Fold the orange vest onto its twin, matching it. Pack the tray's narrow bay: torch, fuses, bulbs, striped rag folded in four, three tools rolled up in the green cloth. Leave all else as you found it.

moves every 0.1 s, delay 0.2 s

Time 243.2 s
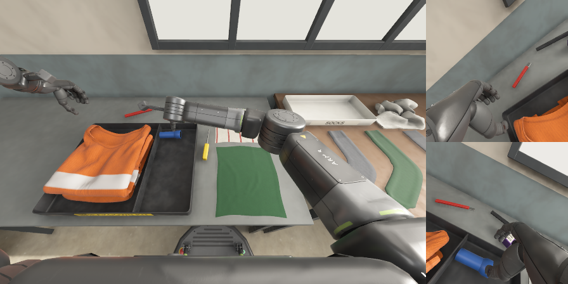C553 R457612369477597510499490599066t515506625i523588626m507587625r490540566l479539559e545567315 L368589366500600500500500400050t515486624i521421626m504420625r488420621l472418609e369542264 E500550

R528492523500499495500
R528493523500498495500
R529496524500498495500i500501500e509491502
R528497524500499495500e506491502
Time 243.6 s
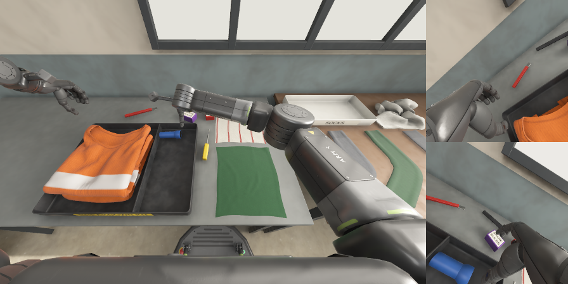C553 R467610378483598509497491600093t515493624i524600626m507601625r490540566l479539559e548564316 L368589366500600500500500400050t515486624i521421626m504420625r488420621l472418609e368542264 E500550

R528500524500499495500e504493501
R528502523500499495500
R528505523500498495500
R527509522500498496500
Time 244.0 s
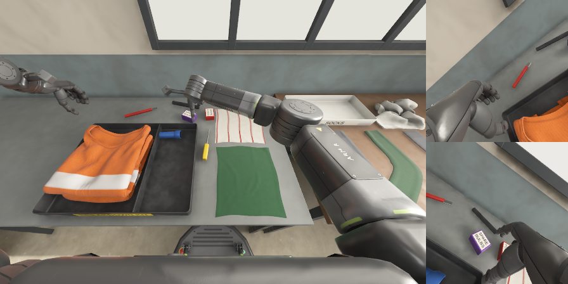C553 R479610389491599508494492600094t515493624i524601626m507602625r490540566l479539559e552561317 L368589366500600500500500400050t515486624i521421626m504420625r488420621l472418609e368542263 E500550

R527513522500498496500
R525515521500499497500
R521514518500499497500
R517512514500499498500
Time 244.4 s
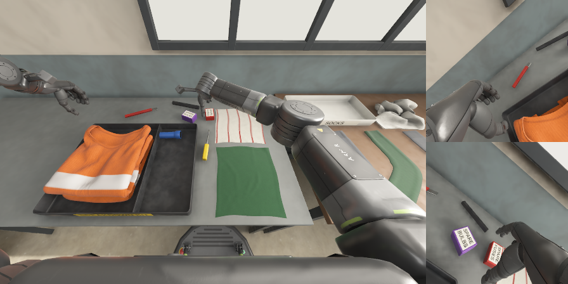C553 R490615398496600507491493599094t515493624i524601626m507602625r490540566l479539559e552563316 L368590366500600500500500400050t515486624i521421626m504420625r488420621l472418609e368542264 E500550

R513509510500499498500
R510507506
R506503503
hold
